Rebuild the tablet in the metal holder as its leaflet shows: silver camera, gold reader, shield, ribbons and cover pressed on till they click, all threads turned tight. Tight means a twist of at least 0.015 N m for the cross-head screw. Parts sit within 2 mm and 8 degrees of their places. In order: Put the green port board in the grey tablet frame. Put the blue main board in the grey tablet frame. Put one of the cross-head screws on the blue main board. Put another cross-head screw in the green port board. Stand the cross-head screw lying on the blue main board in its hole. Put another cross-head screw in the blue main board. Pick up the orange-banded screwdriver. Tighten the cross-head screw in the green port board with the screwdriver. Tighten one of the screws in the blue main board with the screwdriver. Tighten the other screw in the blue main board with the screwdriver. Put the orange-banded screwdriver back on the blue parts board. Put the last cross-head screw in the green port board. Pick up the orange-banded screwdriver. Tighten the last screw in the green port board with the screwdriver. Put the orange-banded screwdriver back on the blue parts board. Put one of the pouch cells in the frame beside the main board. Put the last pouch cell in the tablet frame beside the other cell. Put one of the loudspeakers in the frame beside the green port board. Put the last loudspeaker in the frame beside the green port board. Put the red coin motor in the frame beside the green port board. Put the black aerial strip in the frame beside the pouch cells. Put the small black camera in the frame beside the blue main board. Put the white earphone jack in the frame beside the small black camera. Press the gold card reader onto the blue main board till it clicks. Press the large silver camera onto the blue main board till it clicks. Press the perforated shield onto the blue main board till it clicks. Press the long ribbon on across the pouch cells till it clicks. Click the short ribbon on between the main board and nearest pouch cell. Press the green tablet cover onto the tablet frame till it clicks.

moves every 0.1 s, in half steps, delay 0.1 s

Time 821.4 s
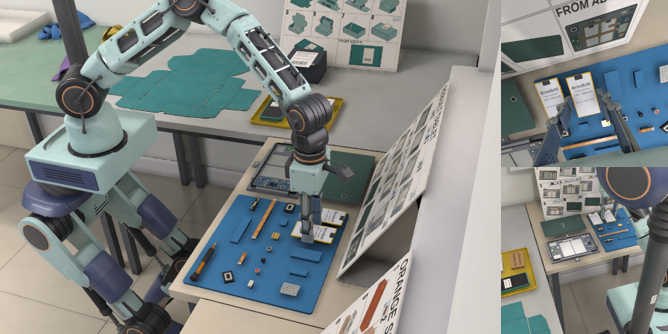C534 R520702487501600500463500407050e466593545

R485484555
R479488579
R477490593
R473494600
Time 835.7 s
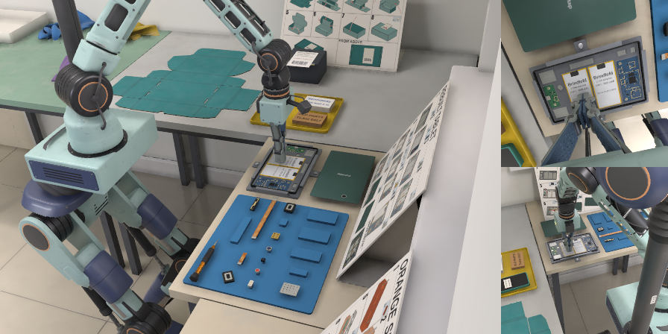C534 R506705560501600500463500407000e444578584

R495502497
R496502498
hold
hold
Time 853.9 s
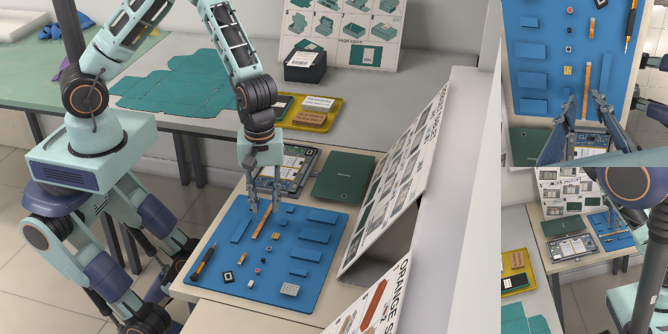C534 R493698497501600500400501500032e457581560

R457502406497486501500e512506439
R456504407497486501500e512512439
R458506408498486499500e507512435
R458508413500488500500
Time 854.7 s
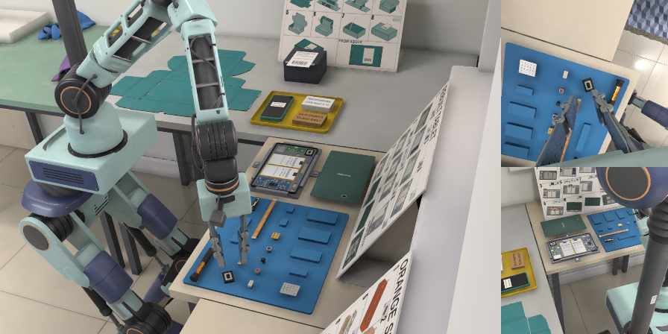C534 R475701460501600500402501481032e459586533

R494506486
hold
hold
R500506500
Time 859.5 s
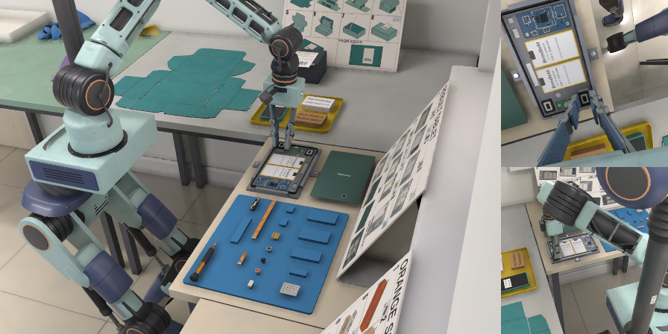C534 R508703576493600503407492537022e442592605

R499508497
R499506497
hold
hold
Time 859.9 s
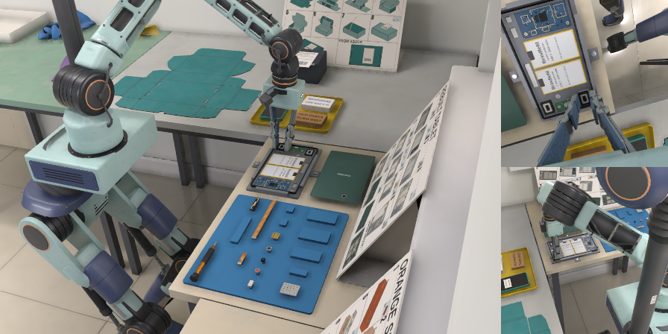C534 R508704576493600503407492537022e443593605

R500500500500500500505
hold
hold
hold
hold
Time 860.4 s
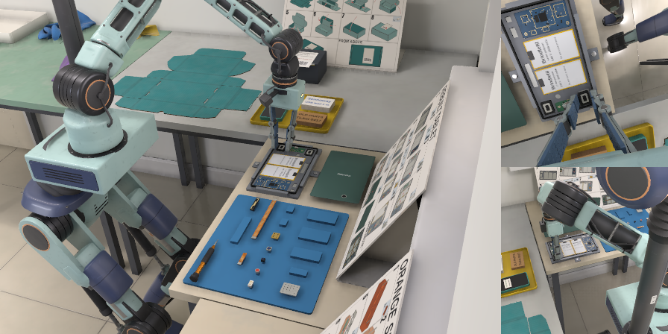C534 R508704576493600503407492537027e443593605

hold
R500496500
R500494500
R500494500
R502496501
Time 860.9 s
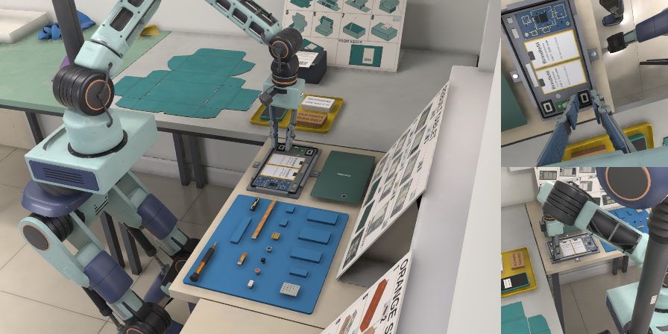C534 R508703576493600503407492537027e443592605

hold
R500500500
R498500499500500500473
hold
hold
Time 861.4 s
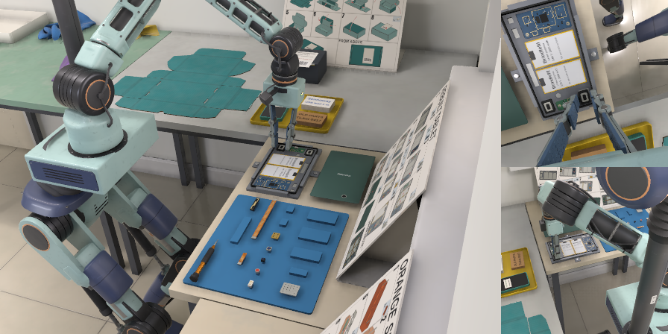C534 R508703576493600503407492537024e442592605

hold
hold
hold
hold
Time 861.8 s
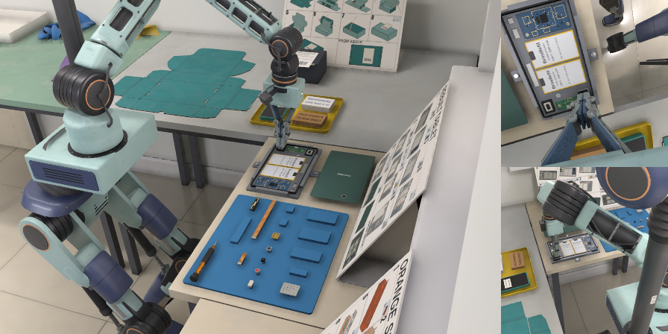C534 R508703576493600503407492537000e442592605

R503504504495500491500
R505508504493500483500
R503506504495500487500
R500506500
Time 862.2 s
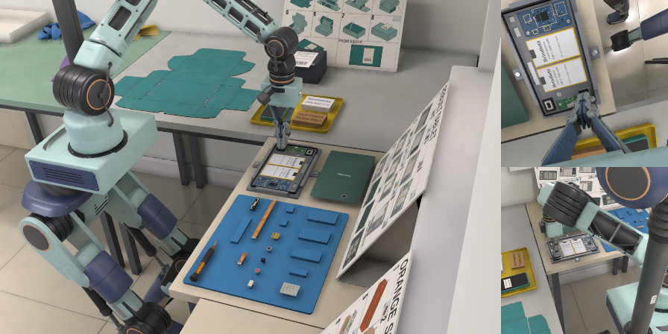C534 R509704577500600500407500537000e439591607

R496506498
R494504499
R492504498
R492504498
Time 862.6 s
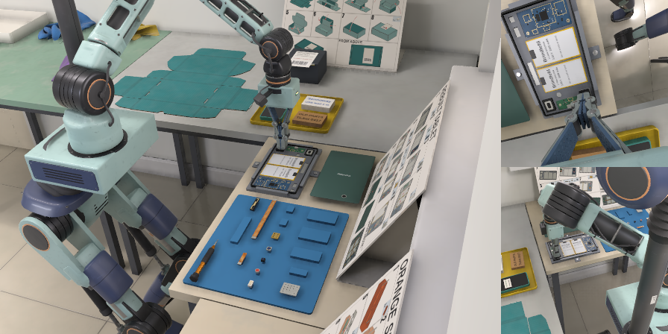C534 R508705576501600500407501537000e438590607

R492502498e497502505
R492502498
hold
R498502499
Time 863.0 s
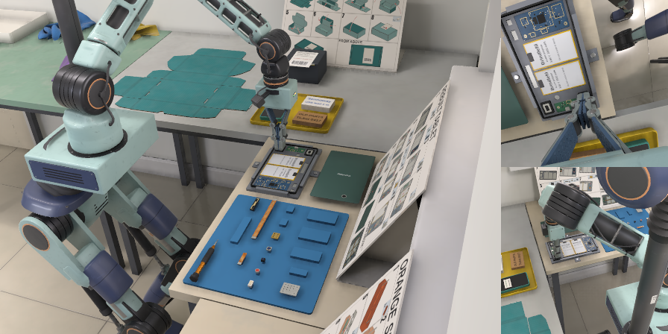C534 R507705576501600500407501537000e437590608

hold
hold
R498488495500500500514
R497478483
R495476460
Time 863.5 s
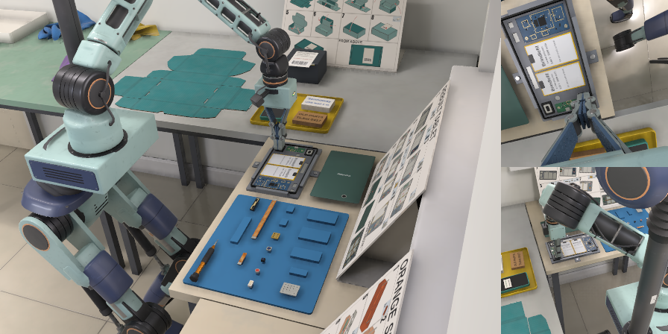C534 R506703574501600500407501537005e437589607

R491482436
R488488414499502502500
R487490403499504502500e527490462
R485492393e530492457
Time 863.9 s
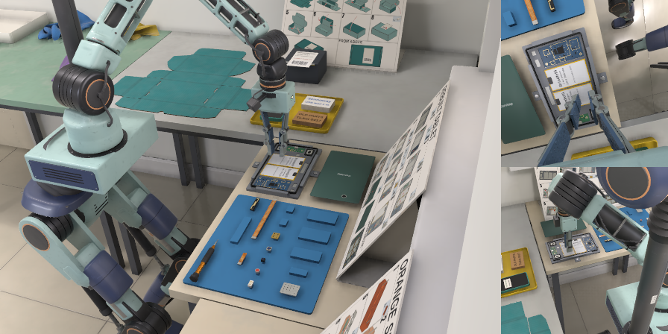C534 R504700557500600500408500539020e441585600

R485492393500502500500e532492453
R484494390500502500500e534494448
R486498391500502500500e537498447
R484498390498504499500
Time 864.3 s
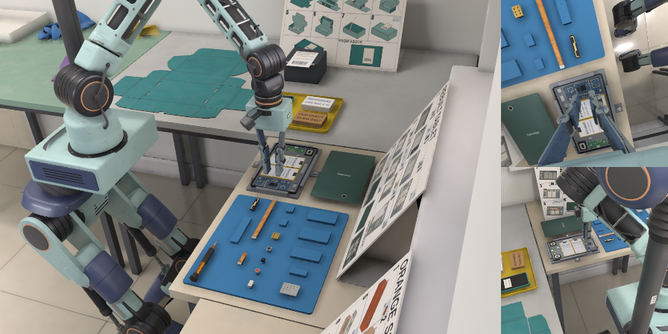C534 R500698532501600501408500540020e448584588

R485498393
R485498393
R486500391499502502500
R484502390500504500500e539518434
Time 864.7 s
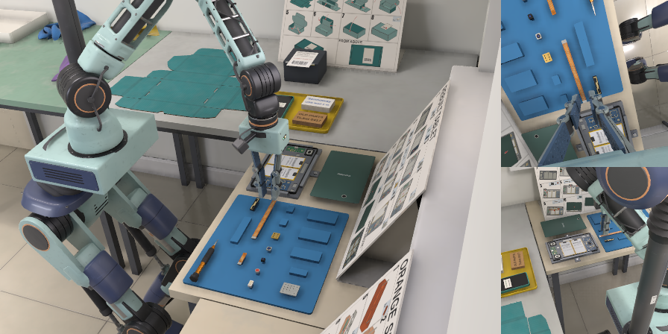C534 R497698509500600500409500542020e456584573

R484502390498504499500
R485502393
R486504391498502499500
R485504393
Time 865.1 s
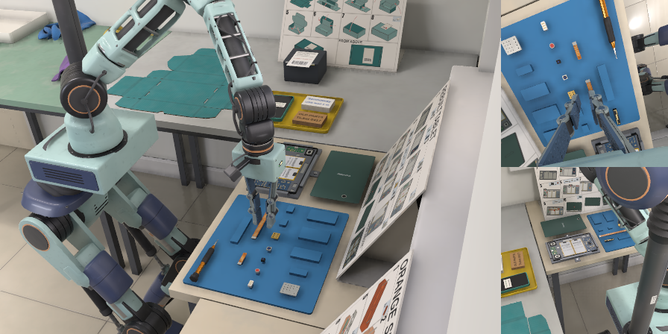C534 R494699484501600500410501544020e463589557

R485506397500504500500e522528426
R488508414e519530438
R490510429498502499500
R494510448
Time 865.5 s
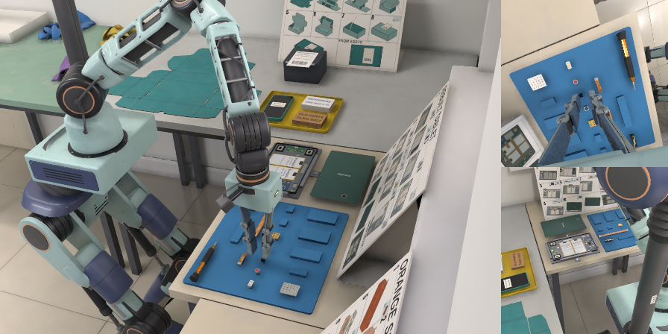C534 R491700465500600500411500545020e467595542

R497510465
R499506484
hold
hold
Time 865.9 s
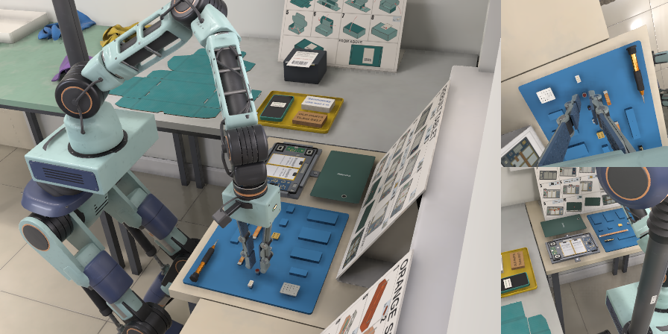C534 R490702460501600500411501545020e468597538

hold
hold
R500504500500488500500
R499508502498476499500
R498510499498482499500
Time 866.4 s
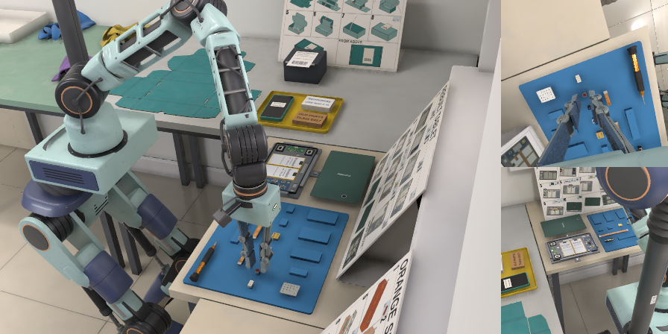C534 R490702460501600499408501540020e467596538

R498510499
R500508500
R500506500
hold
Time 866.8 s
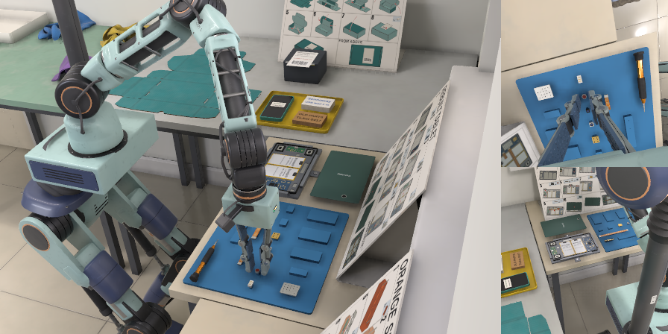C534 R490704460501600499406502535020e467596537

hold
R500500500500500500489
hold
hold
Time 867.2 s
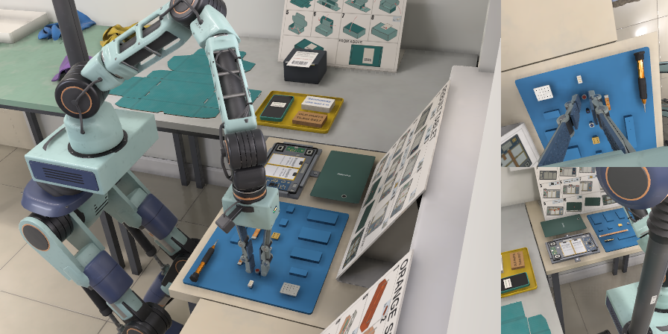C534 R490704460501600499406502535012e467596537

hold
R502498501
R502488505
R503478512
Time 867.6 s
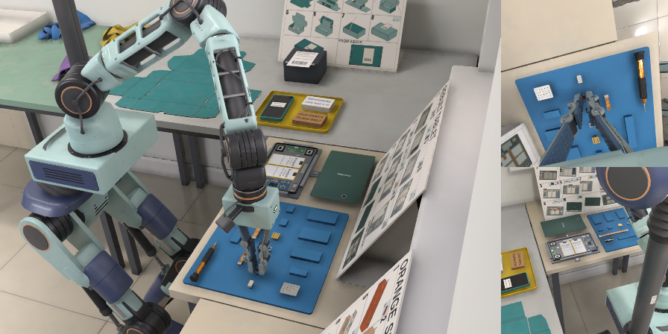C534 R490703461501600499406502535010e467596538

R508480533
R515486556e497486547
R520490578e495484564
R523492591e490480571
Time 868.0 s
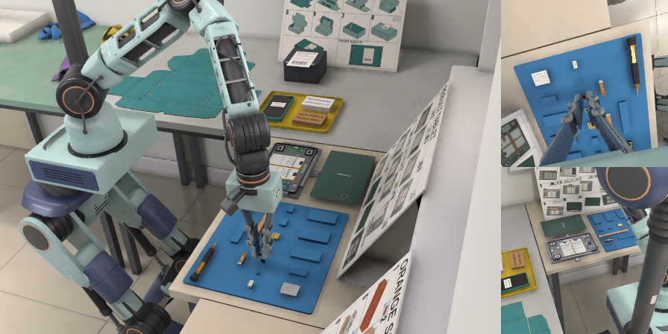C534 R493700472501600499406502535010e466592548

R525494599e484480574
R525496603e482484574
R527496604502502501500e478486572
R528498603e478490569
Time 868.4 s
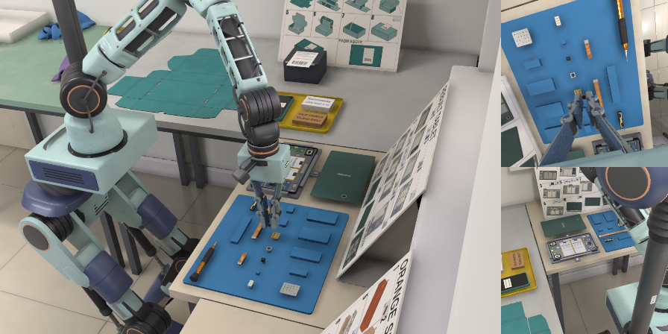C534 R499699494502600499407502536010e462588564

R527500604e477492566
R525500603e475494566
R526500602e474496563
R526502602e474500558
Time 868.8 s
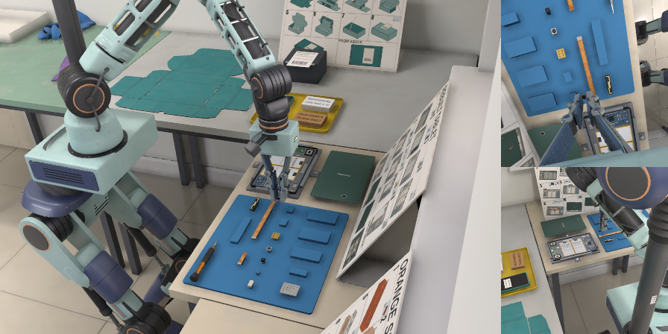C534 R505699517501600499407502536010e456587579

R528502603501500498500e475502557
R529502605e475506557
R527504604
R526506602
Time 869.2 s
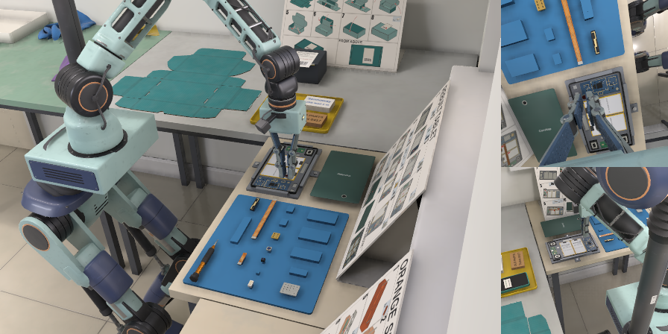C534 R511699540502600499407502536010e450588592

R525506599
R524508596
R521510581501502498500e489520537
R518512564
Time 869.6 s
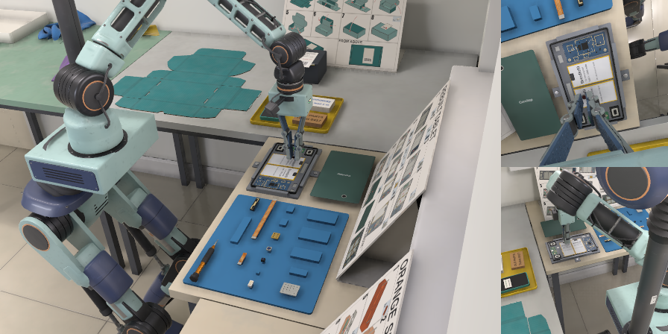C534 R516701561502600499407502536010e447591601

R512512544
R507512528
R504508515
hold
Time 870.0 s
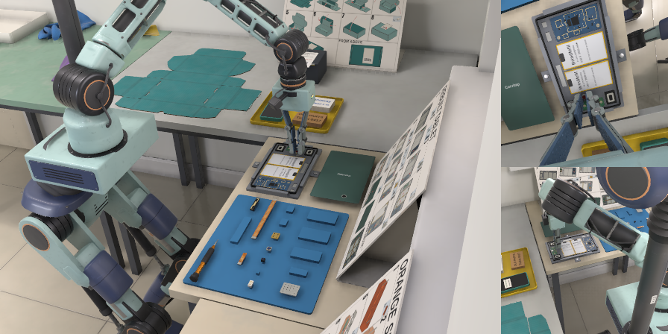C534 R518703568503600499407503537010e446594604

hold
hold
hold
R500504500
R500506500
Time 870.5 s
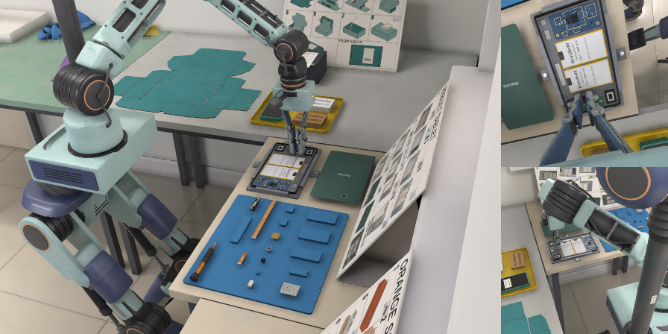C534 R518703568503600499407503537010e446594603

R501506498
R501504498
R500504500
R500502500500500500505
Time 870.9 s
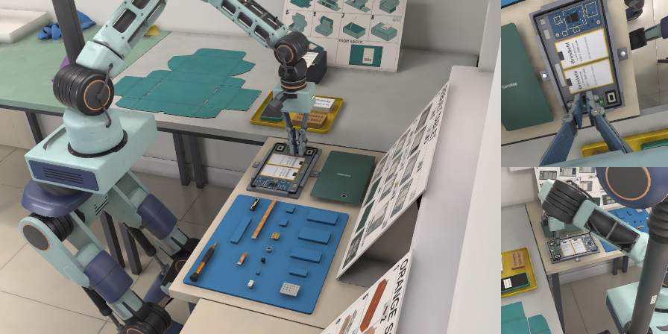C534 R518705568503600499407503537010e447594603

hold
hold
hold
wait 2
R500496500
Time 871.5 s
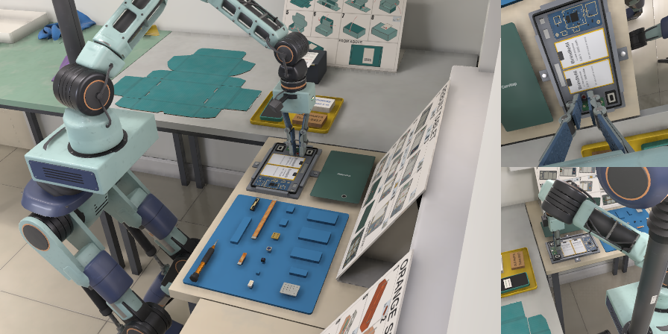C534 R518705568503600499407503537015e447594603

R500490500
R500490500
R502494501
hold
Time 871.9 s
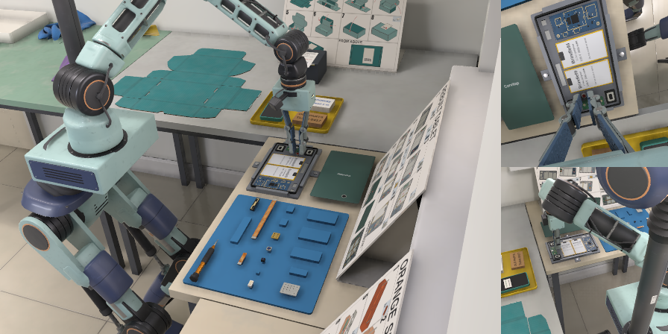C534 R518703568503600499407503537015e446593603

hold
R500500500500500500486
hold
hold
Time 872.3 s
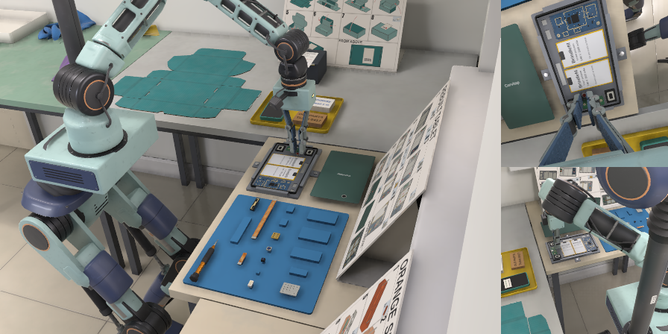C534 R519703568503600499407503537001e446593603

hold
R500502500
R498504499501500503500
R496506498
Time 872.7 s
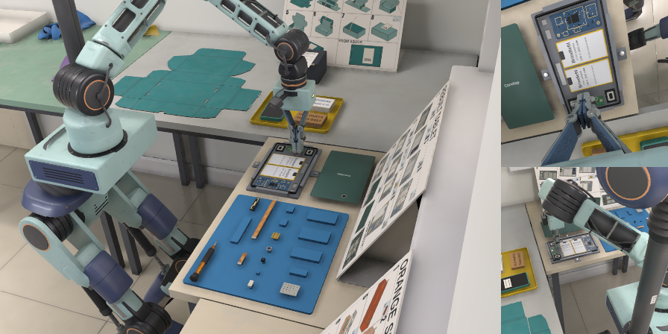C534 R518703568502600500407502537000e446594603

R498508499501500503500
R500506500
R503504499
R504502500
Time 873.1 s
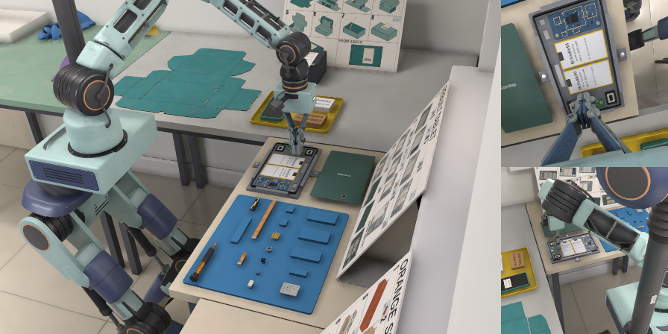C534 R518704568501600500407501537000e448595603

R504502500
R504502497
hold
hold
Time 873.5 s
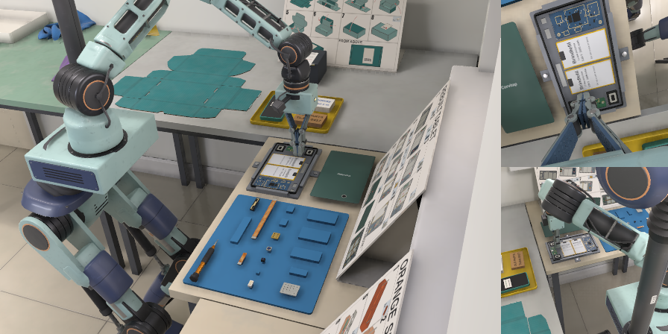C534 R519705567501600500407501537000e448595602

hold
hold
R499488497500496500540
R495476491500488500540
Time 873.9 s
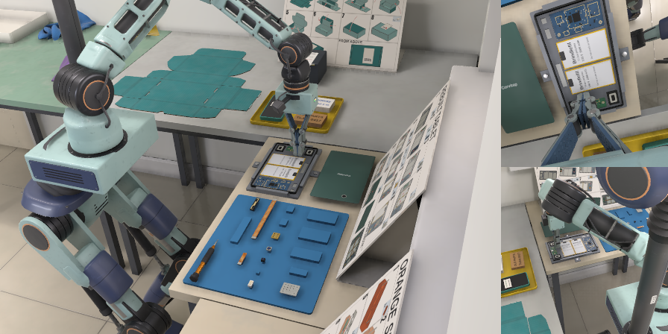C534 R519704567501600500407501536000e448594602

R483474472500472500540
R472480453500458500540e491468473
R464484440499448502537e492464465
R462488437499444502500e494462457
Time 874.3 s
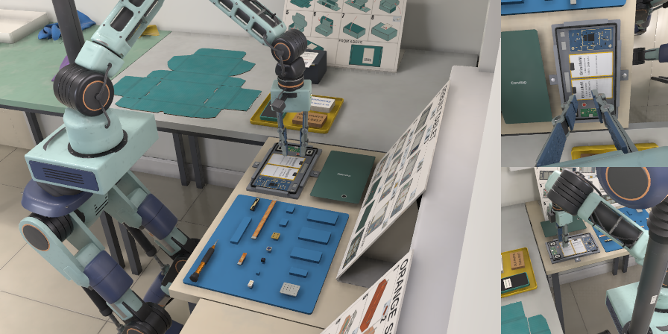C534 R514699558501600500400501507048e446587596

R459492433501442503500e496462454
R460496432500442500500e497466452
R461496434500444500500
R460498436499444502500
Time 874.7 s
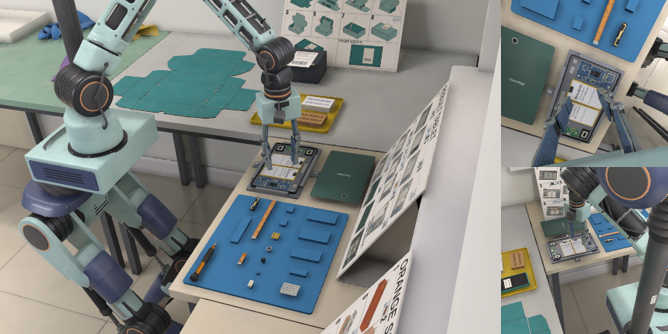C534 R505698544501600500407501465057e445579585

R459500433499444502500
R461500434500444500500
R463502435500444500500
R461504434500444500500
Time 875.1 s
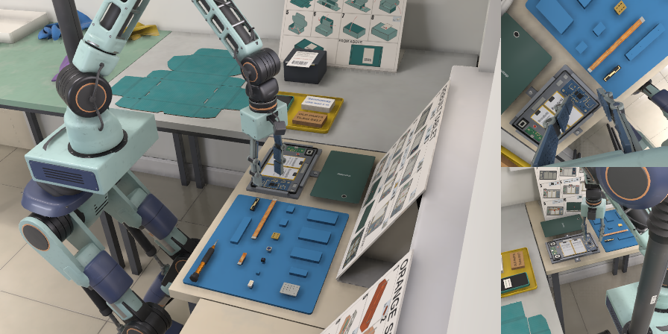C534 R496698529501600500430501429057e443573573

R463508440499446502500e498488454
R467508449498452499500e500492462
R476512462498466499500
R484512474500480500500
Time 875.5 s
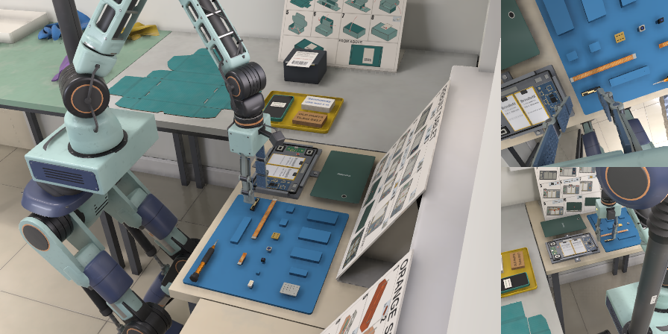C534 R489700517501600500459501409057e443570563

R493510488499490502500
hold
R500500500
hold
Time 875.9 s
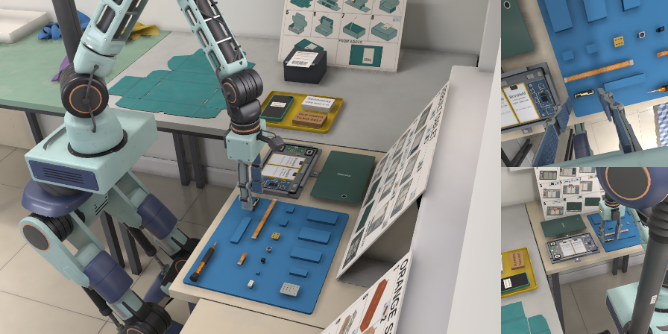C534 R488702516501600500463500407057e444571562

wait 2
R500504500
R500508500498500499500
R500512500
R500512500
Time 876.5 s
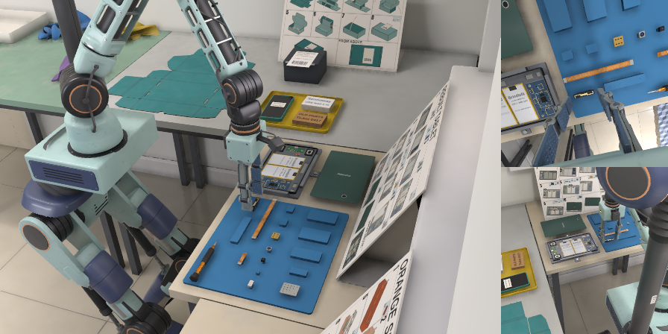C534 R488703516501600499463499407057e445571562

R500508500
R500504500
hold
hold
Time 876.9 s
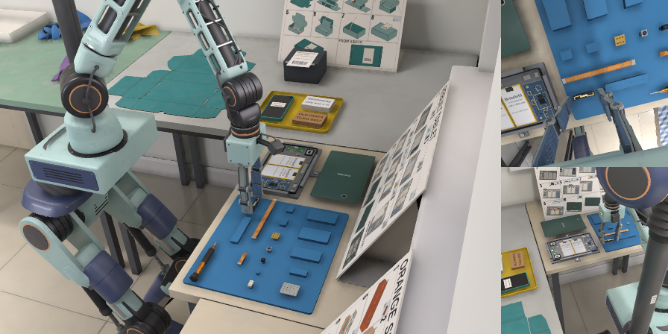C534 R488704516501600499463499407057e445572562

R502500501500500500487
hold
hold
hold
R500498500
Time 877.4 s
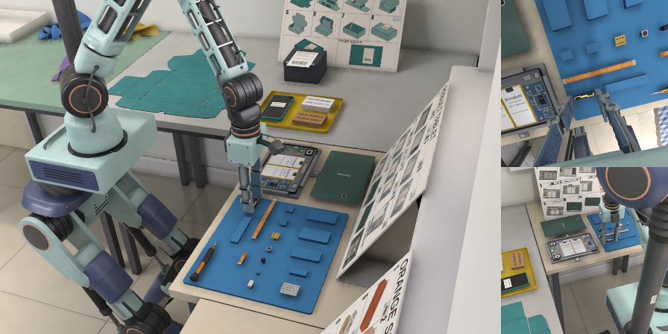C534 R488704516501600499463499407046e446572562

R501488503
R505478507
R521478521502500501500
R535484537503500504500
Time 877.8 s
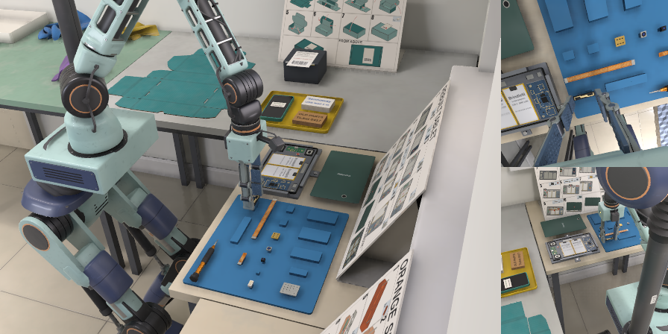C534 R489701517501600499463500407046e444571563

R551490556502500505500
R561492567502500505500
R567496573504500506500e527532540
R569500573504500506500
